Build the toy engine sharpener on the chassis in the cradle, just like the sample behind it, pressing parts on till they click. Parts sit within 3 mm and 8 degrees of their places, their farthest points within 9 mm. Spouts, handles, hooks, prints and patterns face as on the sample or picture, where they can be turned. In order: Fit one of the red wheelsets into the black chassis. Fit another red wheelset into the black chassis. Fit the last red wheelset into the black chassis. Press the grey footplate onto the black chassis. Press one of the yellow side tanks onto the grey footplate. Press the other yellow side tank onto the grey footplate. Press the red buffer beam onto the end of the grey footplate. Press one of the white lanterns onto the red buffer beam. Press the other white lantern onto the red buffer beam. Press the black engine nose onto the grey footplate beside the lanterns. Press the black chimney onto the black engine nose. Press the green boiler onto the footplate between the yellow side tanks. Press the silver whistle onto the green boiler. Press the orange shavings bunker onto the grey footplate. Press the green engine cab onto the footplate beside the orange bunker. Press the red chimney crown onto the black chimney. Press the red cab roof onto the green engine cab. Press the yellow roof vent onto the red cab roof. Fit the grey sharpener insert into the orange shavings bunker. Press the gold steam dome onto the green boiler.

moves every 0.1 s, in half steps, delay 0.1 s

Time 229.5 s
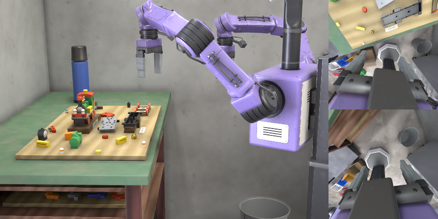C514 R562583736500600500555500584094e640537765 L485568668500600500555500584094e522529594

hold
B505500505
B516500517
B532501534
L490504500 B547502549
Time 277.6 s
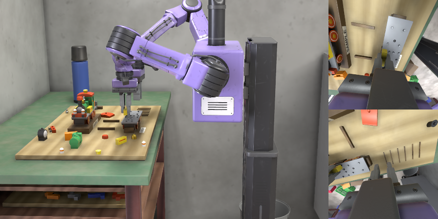C514 R469606737500600499507501600023e529515785 L459610698500600501600500493012e467533616

R500500500500374498500
R500500500500386498500
R500500500500404500500
R500500500500438500500
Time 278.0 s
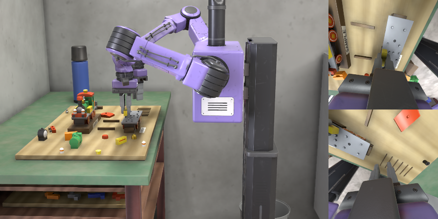C514 R469606738501600500436501577023e528525791 L460610697500600501600500493012e467533616

hold
R500498500500492500500
hold
hold
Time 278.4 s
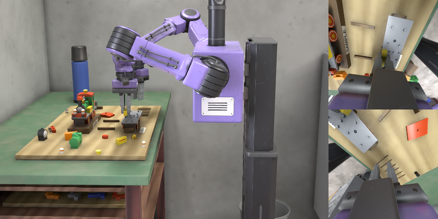C514 R469606738501600500418501557023e528527792 L460610697500600501600500493012e467533616

R500500498
hold
hold
R500500500 L500502500
L500506502
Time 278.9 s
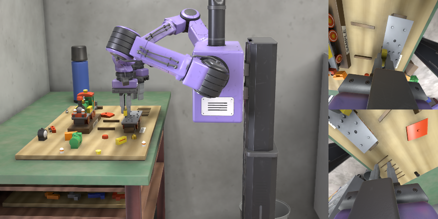C514 R469606737501600500418501557023e528527792 L460610697500600501600500493012e467533616

L500510502
L500514502
L500516500
L500520500
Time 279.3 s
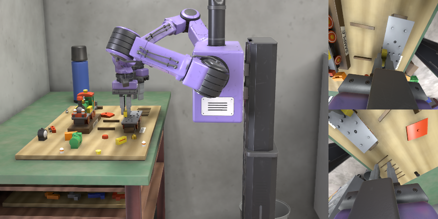C514 R469606737500600500418501557023e528527792 L459612698500600500600500493012e467534617

L500528500
L500528500e492520502
Re500508506
L500526500
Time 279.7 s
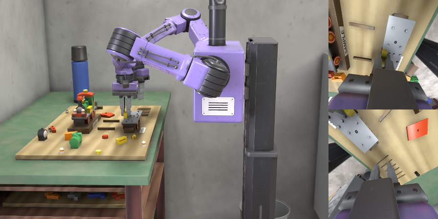C514 R469606737500600500418500557023e528526792 L459613698499600501600501493012e467535617

L500514500
L500502500
L500496500
L500494500
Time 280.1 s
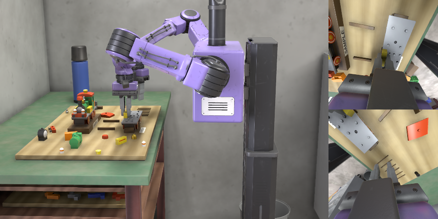C514 R469606737500600500418501557023e528528793 L459613698500600501600500493012e467535617

L500492500
hold
hold
hold
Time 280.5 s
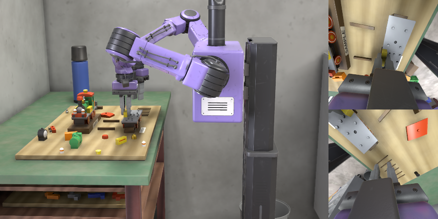C514 R469606737500600500418501557023e528528793 L459612698500600500600500493012e467534617

hold
L500504500
L502508500
hold
L500504500500502500510
L500502500500502500505
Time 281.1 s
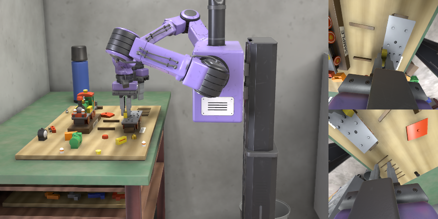C514 R469606737501600500418501557023e528527793 L459613698500600500600500493012e467535617

hold
hold
L500498498
L500490498
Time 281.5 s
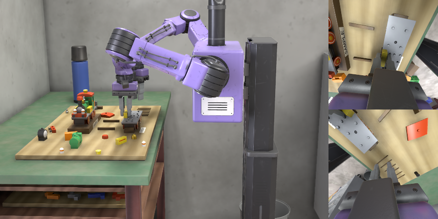C514 R469606737501600500418501557023e528528793 L459613698500600500600500492017e467535617

L500478500
L500470500
L500466498
L491468488498504500500e501492488
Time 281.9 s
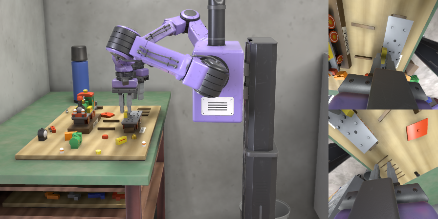C514 R469606737501600500418501557023e528528793 L459609698500600501600500492017e467533617

L477472473496508500500
L451478446494520500500
R500500496 L430482421492528500540
R497498486 L415486404490536500540e493518430
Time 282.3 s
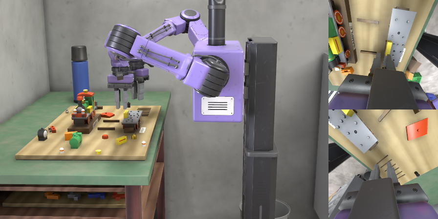C514 R469606738500600500418501557023e528527793 L454604692499600498599500485017e468532613

R496498468 L409488398490538502540e495522430
R493496436 L407492396490538504513e497526432
R489496406 L407494396490538504500e499526436
R486494385 L407498396490538504500
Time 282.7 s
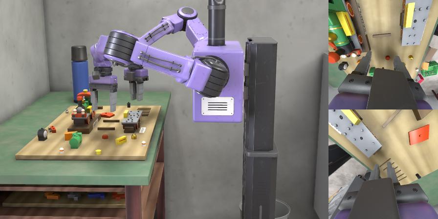C514 R468605731501600500418500557023e524525790 L439602674497600493593500463066e467535601

R486496377 L405500397490538504500
R486496373e423462408 L407502396490538506500
R488498374e429474407 L407502398490538506500
R488498374e433482405 L407504398492538508500
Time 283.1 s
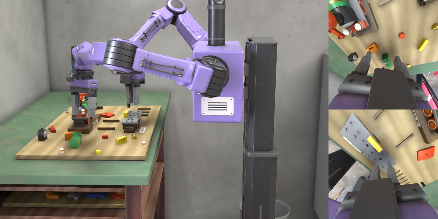C514 R466605709501600501418500557023e510516774 L422602656492599489582500442066e467540590

R488500374e439486401 L407504400492538508500
R486504375e445492397 L407504400492540508500
R486508375e449500396 L405504401492540508500
R486512375e453508394 L405506401492538510500
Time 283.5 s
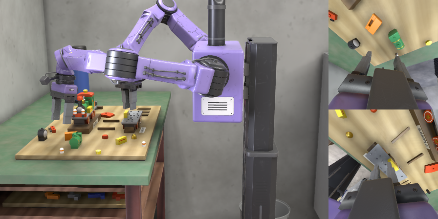C514 R464605688501600501418500557023e499513757 L406603638485598487566500424066e468546582

R486516375e457516394 L405506401494538510500
R486520375e463522392 L407506402494538510500
R486522377e469530391 L411506408496536510500
R486524377e473536393 L428506427496530508500
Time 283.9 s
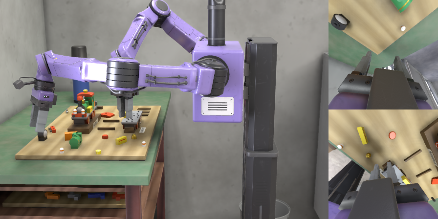C514 R461608666501600501418500557023e491515737 L389604620478597488546500411066e469551577

R488526382e479542399 L450504450498520506500
R489528406 L473502477
R493528438 L490502494500504504500
R494524468
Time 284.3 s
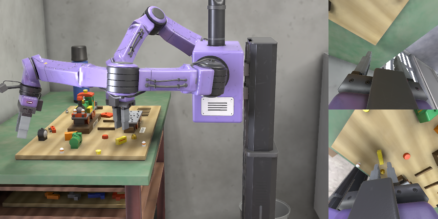C514 R460613647501600501418501557023e487522719 L381605611474596490536500407066e469555577

R497520488
R498514498 L500500502
R498508502
hold
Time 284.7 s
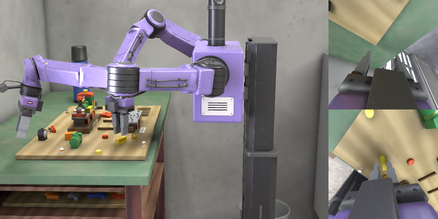C514 R459616644501600500418500557023e487525715 L381606612473596490535500406066e469555576

hold
R500500500
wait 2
R500512500
R502522502
R502532502
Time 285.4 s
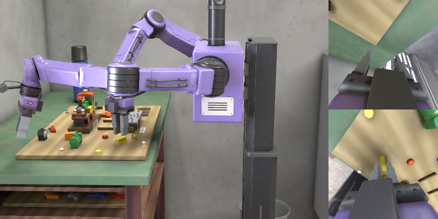C514 R459617644500600500418500557023e486525715 L381606612473596490535500406066e469555576

R502532502
R500526500
R500516500
hold
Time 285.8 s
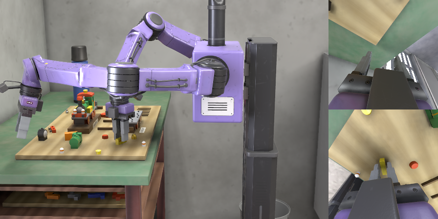C514 R459622644501600500418501557023e486527713 L381606612473596490535500406066e469555576

hold
hold
R500500500500500500477
hold
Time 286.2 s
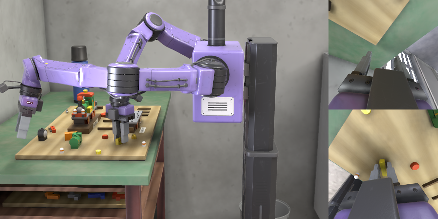C514 R459623644501600500418500557023e485528713 L381606612473596490535500406066e469555576

hold
hold
R500494500
R500482500
R502470506500498500500
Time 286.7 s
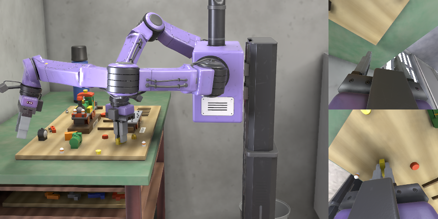C514 R459623644501600500418500557012e485528713 L381606612473596490535500406066e469555576

R505458518500494500500e505478530
R510452542500488500500e507470552
R516448571500480500500e510462580
R523450593500474500500e515458597
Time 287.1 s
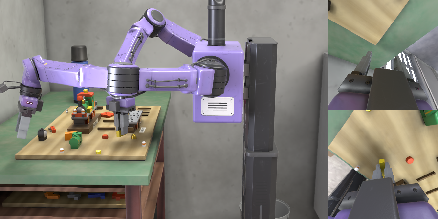C514 R460615648500600500415500553012e486524717 L381606612473596490535500407066e469555576

R525454607500470500500e519462609
R525462609502470498500e523472609
R525472609502470498500e525482609
R525484609502470498500e527494607
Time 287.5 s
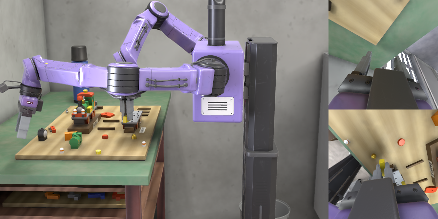C514 R464608666500600499407500538012e490517736 L381606612473596490535500406066e469555576

R525494609502468500500e531500607
R525502609502468500500e533510605
R525508607502470500500e537516602
R523512593502474498500
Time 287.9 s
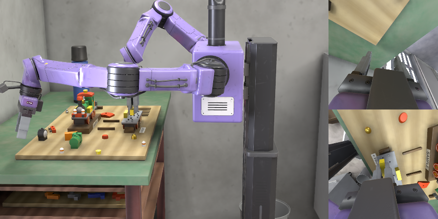C514 R468606685500600499402500520012e495517755 L381606612473596490535500406066e469555576

R517516569502480498500
R510516544502488500500
R505516520
R502512506
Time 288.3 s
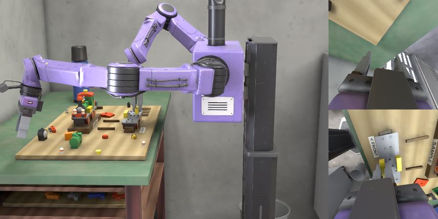C514 R471609697500600500400500509012e500520768 L381606612473596490535500406066e469555576

R500508500
R500504500
hold
hold
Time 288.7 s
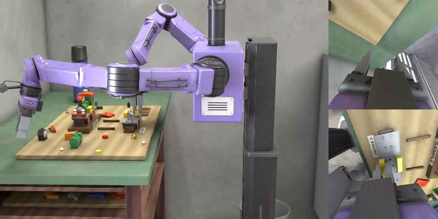C514 R471610697500600500400500508012e500520768 L381606612473596490535500407066e469555576

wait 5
L503500514
L504500532
R500502502 L507500568
R500506502 L511500600e480496549
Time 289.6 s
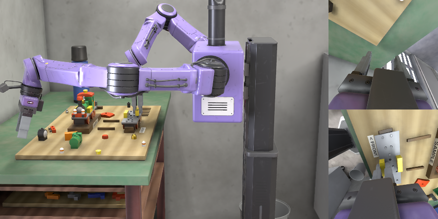C514 R471610697500600500400500508012e500520768 L381606614473596490536500407066e469555577

R500510502 L516502621e475500563
R500514502 L516502627
R500516500500498500500 L516504627
R502520500 L514504627
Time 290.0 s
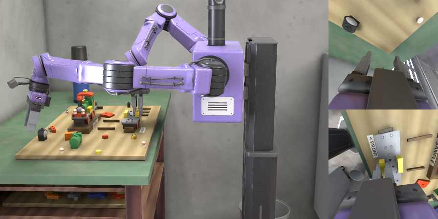C514 R471612697500600500400500508012e499521768 L383606633473596490535500407066e465554587

R500526500 L514508629e485504593
R500526502 L512510630e487508603
R500526502 L514514629e493514606
R500524502 L512516628
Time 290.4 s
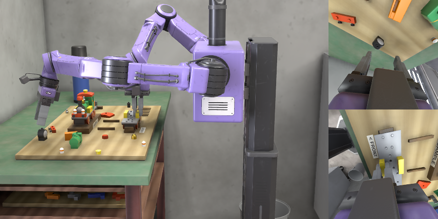C514 R471613697499600500400499508012e498521767 L386607655473596490536500407066e462554604

R500512502 L510520628
R500500502 L510524622
R500494502 L509528598
R500492502 L507528566
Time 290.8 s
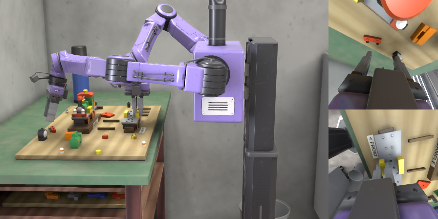C514 R471613697500600500400500508012e499521767 L388610677473596490536500407066e463556625

R500492500 L504526532
L501526512
L498520502
L498514500500502500500
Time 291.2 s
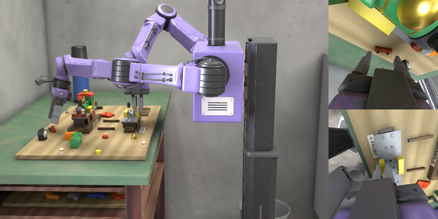C514 R471612697500600500400500507012e499521768 L389615686473596490536500407066e466559635

R500498500
hold
hold
hold
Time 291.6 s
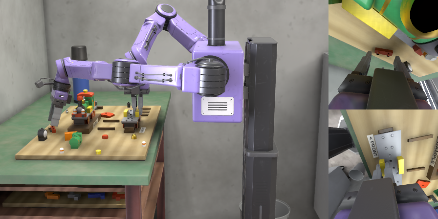C514 R471612697500600500400500507012e499521768 L389617686473596490535500406066e466560636

R500504500e496508504 L500512498500498500500
R500508500 L502524498
L502532500
R500504500500500500510 L500532500
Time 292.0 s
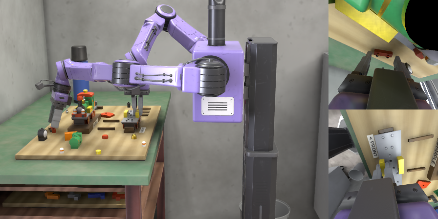C514 R471613697500600500400500508012e499522768 L389619686473596490536500407066e466561636

R500500500500500500505 L500524500
L500516500
R500490500
R500480500 L500502500500500500460
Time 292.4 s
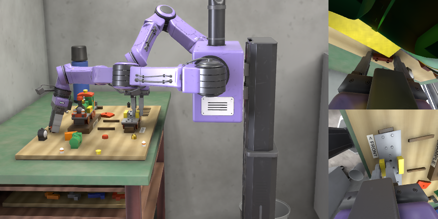C514 R471613697500600500400500508017e498522768 L389623686473596490536500407066e467563636

R500468500 L500500500500500500460
R502466502 L500500500500500500460
R502468510 L500500500500500500490
R503476526 L500498500500500500490
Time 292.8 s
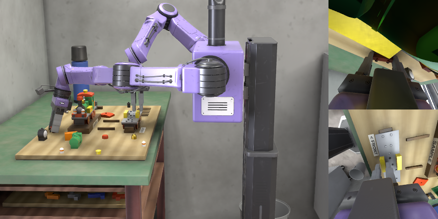C514 R471608698500600500400500508017e500520769 L389623686473596490536500407056e467563636

R507484554 L500482500500500500490
R508488580500500500506e553520569 L500462500
R511492596e564532581 L502438500
R511496604e572540583 L502424502
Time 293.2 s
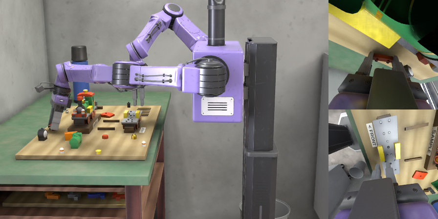C514 R472605707500600500400500508023e507520776 L389620686473596490536500407056e467562636

R511500604e574546574 L502410500
R511504598e573550568 L502404498
R510506578 L510400498500496500500e504458496
R507506554 L524402497500488500500e501458486
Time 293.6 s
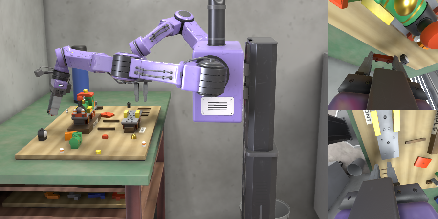C514 R474605725500600499400500508023e520528790 L389604686473596490536500407056e467555636

R503506528 L550406494500478500500
L576414488500468500500
R500504502 L591430486500460498500
L599446485500456498500
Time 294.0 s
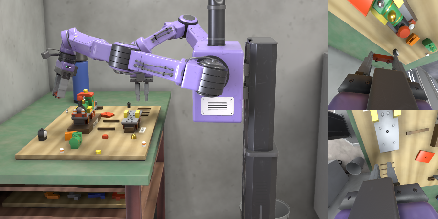C514 R474606730500600500400500507023e525533795 L398588685473595486548501412056e466546630

L601464487500456498500e504450460
L602478489498456498500e508454464
L602494489500456496500
R500500498 L599506487500456496500
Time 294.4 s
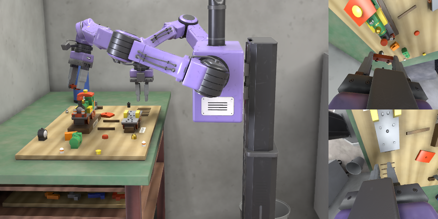C514 R475606730500600500400500508023e525533795 L416581683478595480569501428056e467536621

L601518487500456496500
L601528487498456498500e515464481
L602540489500456498500e513472485
L602550489500456498500e511478487
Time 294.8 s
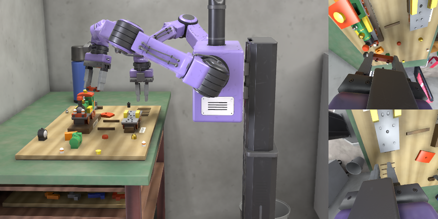C514 R475606730500600500400500508023e525533795 L433584681484596475586501448056e470529616

L602558489500456498500e512480491
L602562489500454498500e510482498
L602566489500456498500e508486502
L596566491500458498500e504492504
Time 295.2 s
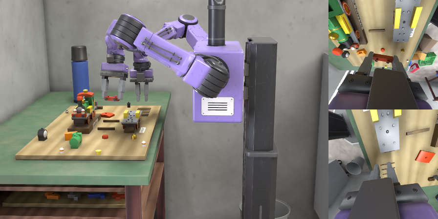C514 R475606730500600500400500508023e525533794 L451594680491596472596501473056e472525614

L576564492500468498500
L552558495500476498500
L528552497
L512542497
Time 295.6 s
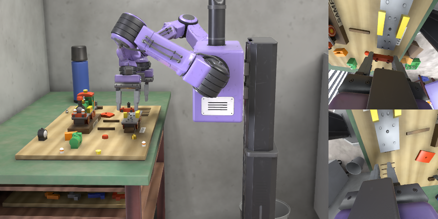C514 R475606730500600500400500508023e525533794 L463604679497596471600500491056e472524615

L504530500
L500516500
L500508500
hold
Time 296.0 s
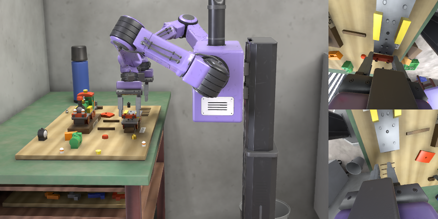C514 R475606730500600500400500508023e525533794 L464610679498596471600500492056e471526617

hold
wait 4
L498506500
L498512502
L498516502
